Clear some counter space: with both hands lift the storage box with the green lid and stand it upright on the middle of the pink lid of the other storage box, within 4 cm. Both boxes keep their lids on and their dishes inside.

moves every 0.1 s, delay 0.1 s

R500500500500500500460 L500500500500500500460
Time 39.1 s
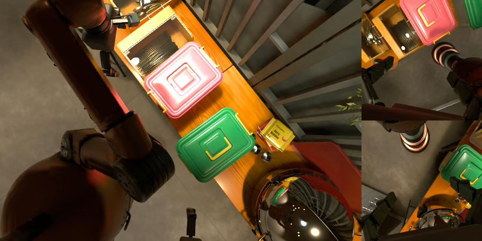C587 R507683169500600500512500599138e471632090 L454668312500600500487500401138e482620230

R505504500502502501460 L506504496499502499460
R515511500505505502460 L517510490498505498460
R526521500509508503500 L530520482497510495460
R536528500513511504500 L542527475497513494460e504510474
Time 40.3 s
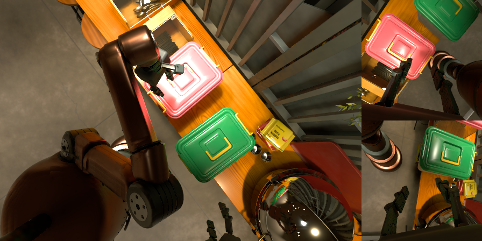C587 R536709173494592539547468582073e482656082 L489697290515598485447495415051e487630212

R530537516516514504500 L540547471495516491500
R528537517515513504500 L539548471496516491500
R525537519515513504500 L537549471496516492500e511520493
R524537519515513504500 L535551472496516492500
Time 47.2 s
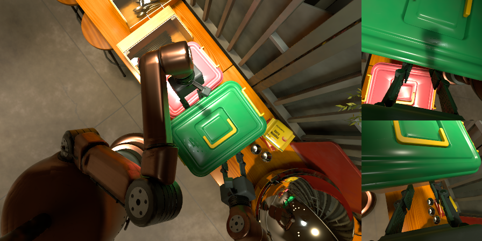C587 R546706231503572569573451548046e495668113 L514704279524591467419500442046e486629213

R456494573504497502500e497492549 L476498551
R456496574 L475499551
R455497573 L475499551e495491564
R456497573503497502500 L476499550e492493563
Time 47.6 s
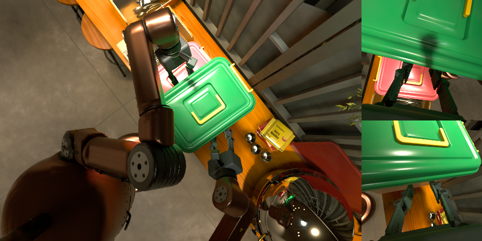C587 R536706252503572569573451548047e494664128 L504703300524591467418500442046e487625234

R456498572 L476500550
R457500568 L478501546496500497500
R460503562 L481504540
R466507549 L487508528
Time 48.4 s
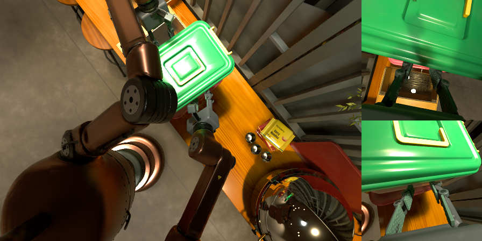C587 R521710283504572569573451548047e488665155 L488707332524591467418500442046e483627267

R485508510 L506508489
R485506510 L506506489
hold
hold
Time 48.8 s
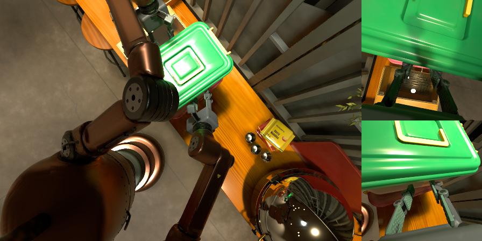C587 R520713284503571570573450547046e488667155 L488711333524591467419500442047e484628268

R487503509 L506501489
R493501503501499501500 L502500496498501499500
R499497496500500501540 L497497503499501500540
R501491487500500500540 L493489509500501500540
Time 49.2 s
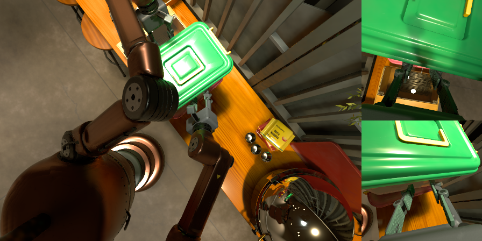C587 R520713284503571571573450547047e488667155 L488711333524591467419500442047e484628269

R504484478500500500540 L488480515500500499540
R509480468500500500540 L481477524500500499540
R514482462500500501540 L476480531500500500540
R519488462500500501540 L475489534499500500540
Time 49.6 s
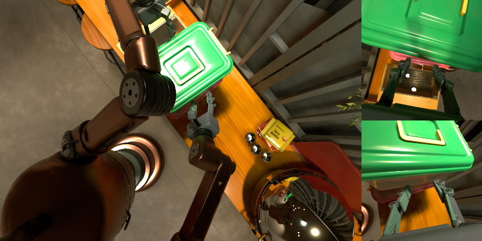C587 R521709278504571571573450546068e490664149 L485706337524591467418500443066e481628272

R519495467500500501540 L478497532499500500540
R513499479500500500540 L485501521500500500540
R506500490499500500540 L492501510501500500540
R501500496499499500535 L497499501501500500536
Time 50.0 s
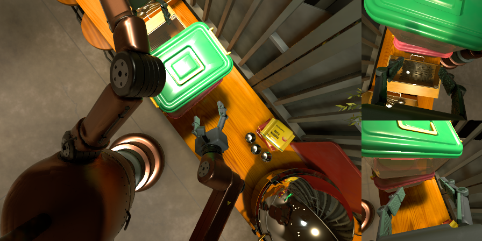C587 R528706267504571571573450546103e492664139 L477704348524591466418500443102e476629284

hold
R500500499500500500500
R500499500
hold
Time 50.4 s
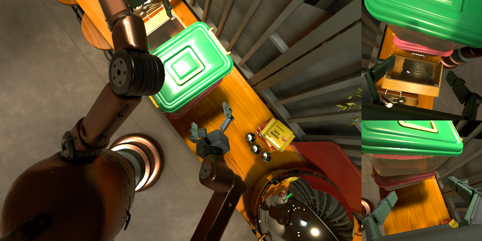C587 R528706266503571570573450547134e492664139 L476704349524591466418500443133e476629284

hold
hold
hold
R501499499 L500499499
Le497497500
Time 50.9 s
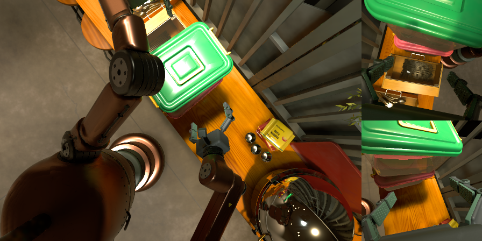C587 R528706266503571570573450547138e492664139 L476704349524591466418500443138e476629284

L500499498
R499500499
L500500499
hold
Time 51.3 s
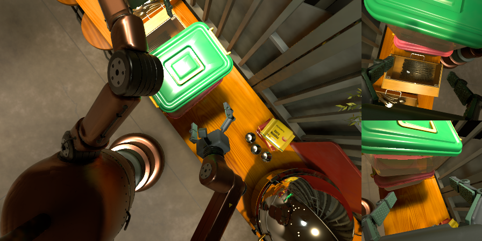C587 R528706266503571570573450547138e492664139 L476704348524591466418500443138e475628283

hold
hold
hold
hold
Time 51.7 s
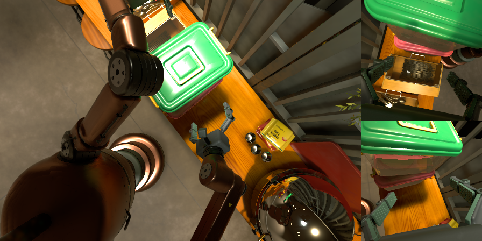C587 R528706266503571570573450547138e492664138 L477704348524591466418500443138e475628284

hold
hold
hold
hold
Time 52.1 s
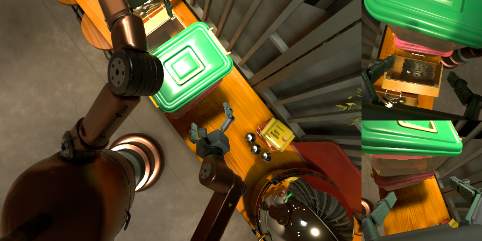C587 R528706266504571570573450547138e492664138 L477704348524591466418500443138e475628284

done
